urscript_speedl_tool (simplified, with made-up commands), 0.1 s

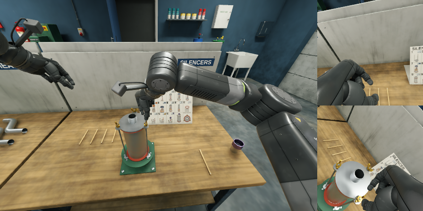R -56 278 342, 0 100 0, -49 0 87, 11, tips 15 28 124, 15 66 125, 7 44 74, -10 41 65, -21 39 59. L -355 182 418, 39 90 18, 42 0 -91, 11, tips 15 -28 124, 15 -65 125, 6 -44 74, -10 -41 66, -21 -40 59. Base. Head -5 31. Camera 629, 0 56 83, 100 -1 0

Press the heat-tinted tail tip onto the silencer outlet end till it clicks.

right: speedl(in_tool([0.000, 0.000, 0.000, 0.00, 0.00, 0.00]), a=5)
right: rq_move(225)
right: set_thumb([0.000, 0.000, 0.000])
right: set_index([0.000, 0.000, 0.000])
right: set_middle([0.000, 0.000, 0.000])
right: set_ring([0.000, 0.000, 0.000])
right: set_little([0.000, 0.000, 0.000])
left: speedl(in_tool([0.000, 0.000, 0.000, 0.00, 0.00, 0.00]), a=5)
left: rq_move(223)
left: set_thumb([0.000, 0.000, 0.000])
left: set_index([0.000, 0.000, 0.000])
left: set_middle([0.000, 0.000, 0.000])
left: set_ring([0.000, 0.000, 0.000])
left: set_little([0.000, 0.000, 0.000])
set_base([0.000, 0.000, 0.00])
set_head([0.00, 0.00])
